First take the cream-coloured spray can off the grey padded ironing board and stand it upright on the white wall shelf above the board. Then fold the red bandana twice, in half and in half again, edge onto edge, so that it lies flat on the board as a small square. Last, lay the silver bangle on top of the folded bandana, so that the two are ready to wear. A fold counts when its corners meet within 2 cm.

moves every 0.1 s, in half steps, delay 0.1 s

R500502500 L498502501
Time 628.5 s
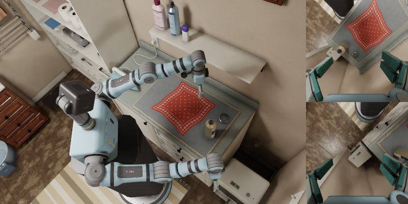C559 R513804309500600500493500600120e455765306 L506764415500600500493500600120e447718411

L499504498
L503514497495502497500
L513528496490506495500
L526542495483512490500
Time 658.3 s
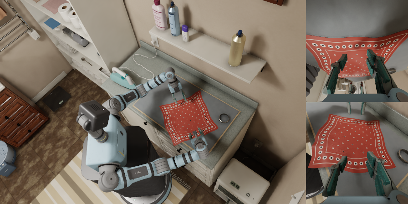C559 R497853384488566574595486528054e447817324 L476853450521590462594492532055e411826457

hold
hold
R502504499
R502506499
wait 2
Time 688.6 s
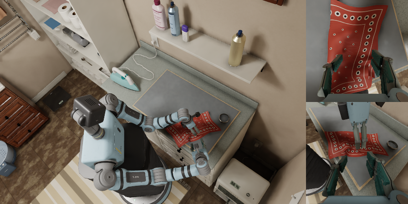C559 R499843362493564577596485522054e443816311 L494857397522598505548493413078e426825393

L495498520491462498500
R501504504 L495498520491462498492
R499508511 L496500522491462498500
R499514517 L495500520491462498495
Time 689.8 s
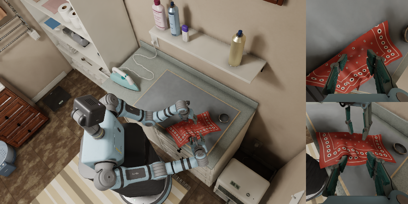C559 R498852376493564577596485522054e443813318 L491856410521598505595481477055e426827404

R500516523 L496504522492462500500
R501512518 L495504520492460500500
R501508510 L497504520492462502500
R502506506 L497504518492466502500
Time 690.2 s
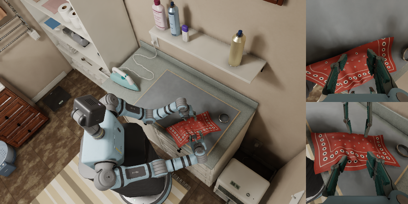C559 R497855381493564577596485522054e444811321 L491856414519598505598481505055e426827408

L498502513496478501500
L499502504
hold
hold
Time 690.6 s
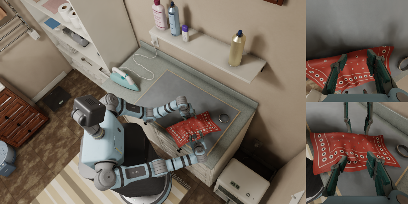C559 R497855381493564577596485522054e444811321 L490856417517598504596482522055e426827410

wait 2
R502508501500504500500 L501502489
R502512499500510500500 L504502478500498500500
R501518498 L510504462499496504500
R500520494 L513506450498496509500
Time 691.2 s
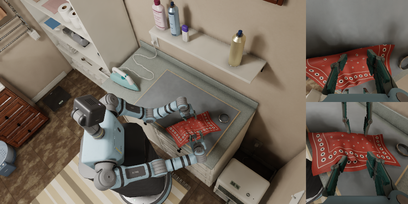C559 R498856381495564577597485519054e443813321 L491856415517598504596483522055e427827408

R501524498 L516510441496496514500
R502522501 L516516441494496516500
R502520506 L515522450496496516500
R502514506 L510526464495496512500
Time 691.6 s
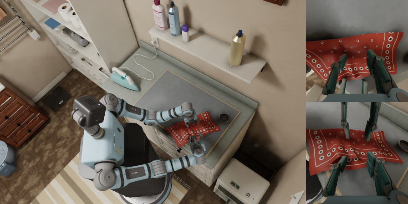C559 R497860381496564577597485517054e443813321 L493858405509600503596490525055e432821401

R500512506 L505524480496498507500
L504520491497500505500
R501508502 L503514497
L502510501
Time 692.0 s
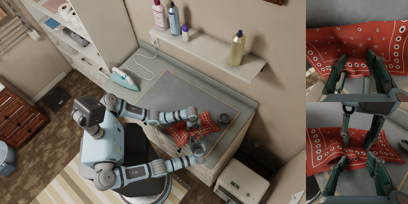C559 R497862382497564577597484517054e443812321 L495863398500600501596500527055e436816399

L501510502498502501497
L500510500498502501509
L498510501500504500500
L496510499500506500500
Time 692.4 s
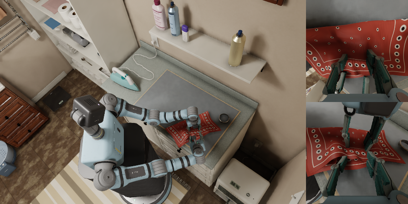C559 R497862382497564577597484517054e444811321 L495863398500600500596500526054e436816400

L494510500501508502500
L494510500501508502500
L494510500500508500500
L494510500
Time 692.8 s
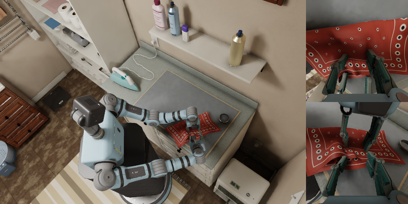C559 R497862382497564577597484517054e444811321 L494863398500600500598499522054e435817399

hold
hold
hold
L499502502
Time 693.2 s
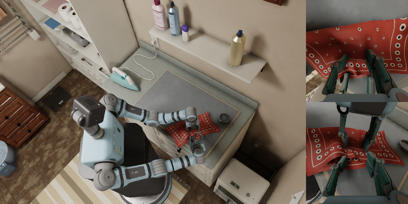C559 R497862382497564577597484517054e444811321 L494863398501600500598499520054e434818399

L498494507501500498500
L496484516502498491500
L495476524504496484500
L490476538505492482500
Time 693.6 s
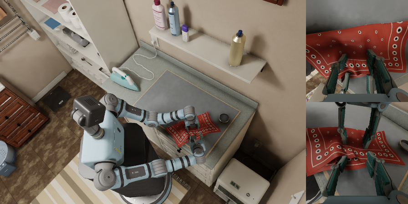C559 R497862382497563577597484517054e444812321 L493860400506600501598494521054e433820399

L488480551506488484500
L485488563503486489500
L487496562503488495500
L490502551500492500500
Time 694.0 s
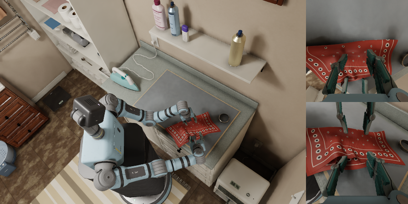C559 R497862382497563577597484517054e444811321 L490856410517599504594483528054e427826403

L496506535499494504500
L499506519
hold
hold
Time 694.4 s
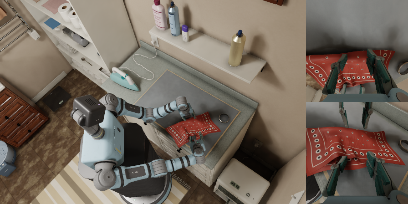C559 R497862382497564577597484517054e444812321 L489856416515599505594484531054e427827410

L500504500
hold
L503512503498498509500
L504520505495498518500
L505526503493498519500
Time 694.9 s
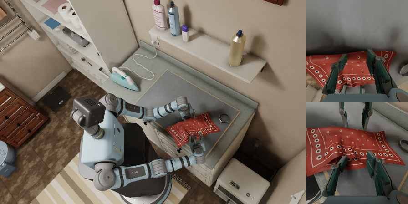C559 R497862382497564577597484517054e444812321 L489857417511599504594489532054e427826410

L504526501494500514500
L502524501496500509500
L501520502
L500516500
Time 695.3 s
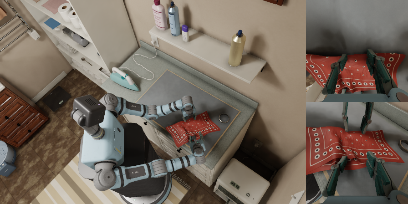C559 R497862382497564577597484517054e444812321 L489862417501600500595499533054e431822412

R500508500501500502495 L502514499500500500495
R504508501500500500500 L504510501
R507508502499500498490 L509510504500500500490
R509508502499500498500 L512510505
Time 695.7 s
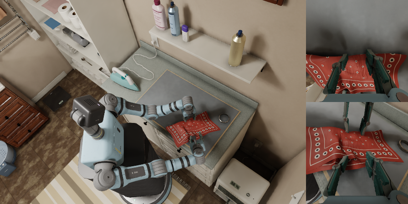C559 R498862382498563577597483517047e444811321 L489863417500600500595500533048e432822412

R509508502499500498495 L509510504500500500496
R509508502499500498500 L509510504
R507508502499500496495 L509510504502500499495
R507508502501500496500 L509510504
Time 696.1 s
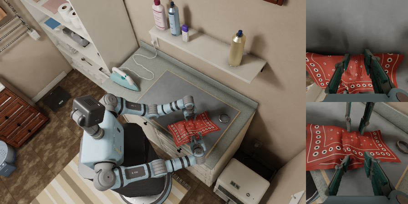C559 R499861382499563578597480517037e444811321 L491863417500600500595500533038e433820413

R507510502501500496496 L509510502499500498496
R507508502501500496500 L507510504
R507508502501500496497 L507510504500500500495
R507508502501500496500 L509510504
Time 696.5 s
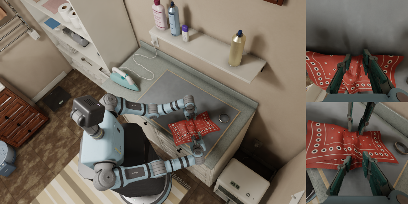C559 R499862382502562578596476517030e443813321 L492862418500600500595500533032e433819413

R507510502501500496496 L509510502502500499497
R507508502501500496500 L509510502
R505508503501500496497 L507510502502500499496
R507510502500500494500 L507512502
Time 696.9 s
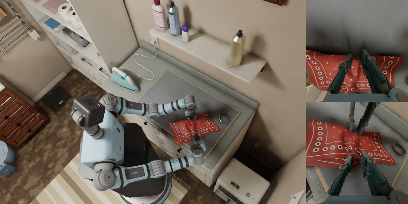C559 R500861382504561579595472517022e442814321 L493863418500600500595500533023e434818413

R505510503500500492496 L507510502500500500496
R505510503502500491500 L507512504
R505510503502500491496 L507512504499500498496
R504510501501500489500 L507512504
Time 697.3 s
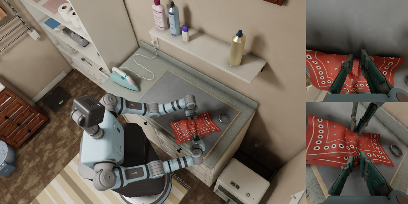C559 R500862382508560579593466516015e439817321 L493863418500600500595500533016e435818413

R504510501500500487497 L507512502500500500495
R504510501501500489500 L507512502
R505510503502500491495 L507510502502500499494
R509508502501500496495 L509510504502500499494
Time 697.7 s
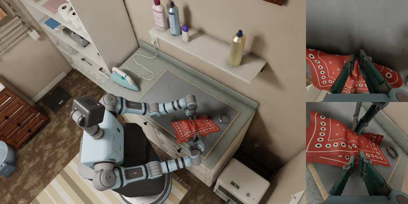C559 R500862382513559580590459516010e436821321 L494863419500600500594500533011e435817413

R509506504 L511512503500500500500
hold
R507506502
hold
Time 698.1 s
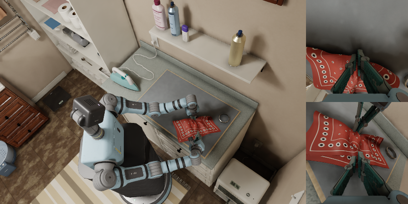C559 R501862383514558580589457516004e436820322 L495863419500600500594500533002e436816413

hold
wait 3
R502484499501498498500 L502484499502500493500
R502460501503496497500 L500458500504502486500
R504446501505494496500 L500444500505502482500
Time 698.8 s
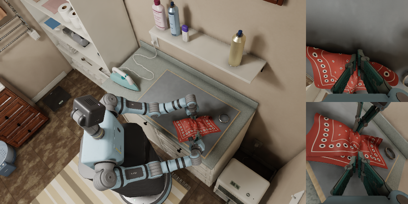C559 R502859383514557581588456516003e436821322 L495860419504600501594496533002e436817413

R504442501507494494500 L500442500505502480500
R506444500507496494500 L504444499505504476500
R509446504505498494500 L506446500506504471500
R514446504504498493500 L507446502506504471500
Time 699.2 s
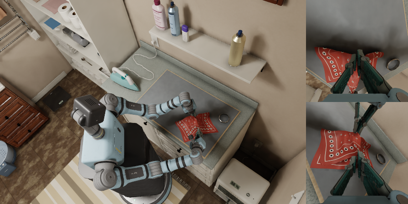C559 R503847383513554583586452517003e436820322 L496848419520598504593480530002e432821413

R516446504504498491500 L509446504507504473500
R518448503502500491500 L516446504506502477500
R520450505501502489500 L520448503507502481500
R525450507501502489500 L524450503506504486500
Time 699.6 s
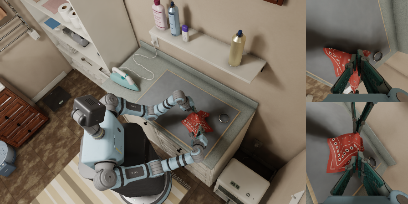C559 R506836384516552584583447517003e438818322 L498837420537592508588462527002e430823412

R528452509500502487500 L527452507506504486500
R534458509500504487500 L532458509506502484500
R538462510502506485500 L536460508506502479500
R545468510502506485500 L540466509508504477500
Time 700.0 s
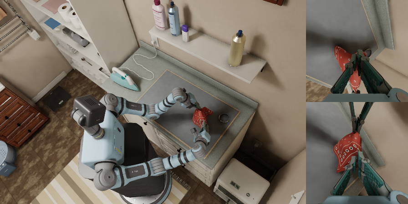C559 R512826386522550584578440515003e442813324 L504827421547588510584452523002e433820412

R548474509502506485500 L545474510509504474500
R553484510502504487500 L547486511509504472500
R549492511501504489500 L545494510507502475500
R531498506500502494500 L529500506506502484500
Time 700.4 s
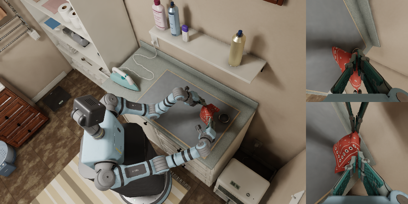C559 R522821388529546584573432512003e447804324 L513822423562577514575437518002e434819412

R513500500501502496500
hold
hold
hold
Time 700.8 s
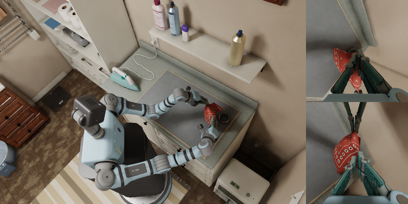C559 R525821388531545584571431512003e449800323 L516822424565574515572433516002e433820412

L500502500
hold
hold
hold
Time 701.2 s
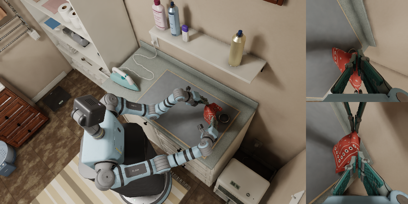C559 R525821388531545584571431511003e449800323 L516822424566574515572433516002e433820412

hold
hold
R500502500
hold
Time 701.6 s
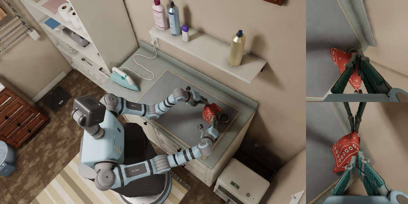C559 R524821388531545584571431511003e449800323 L516822424566574515572433516002e433820412

hold
hold
hold
hold
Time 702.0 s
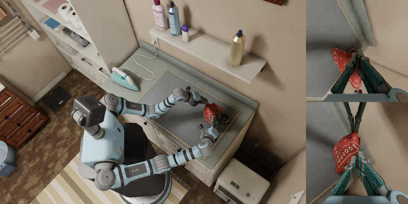C559 R524821388531545584571431511003e449800323 L516822424566574515572433516002e433820412

hold
hold
hold
R500502500
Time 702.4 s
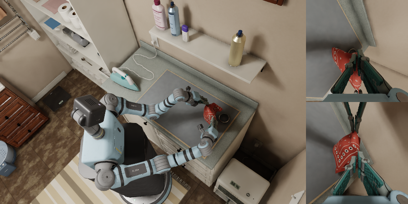C559 R524821388531545584571431511003e449800323 L516822424566574515572433516002e433820412

hold
hold
hold
hold
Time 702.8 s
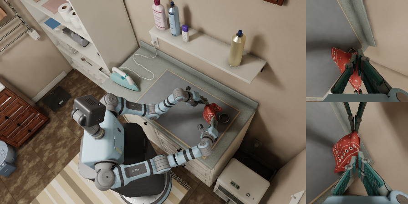C559 R524821388531545584571431511003e449800323 L516822424566574515572433516002e433820412

hold
hold
R491520498499500502500 L489520499500494500500
R480536497 L480536495500488500500
R467538495499500504500 L467538493500486500500
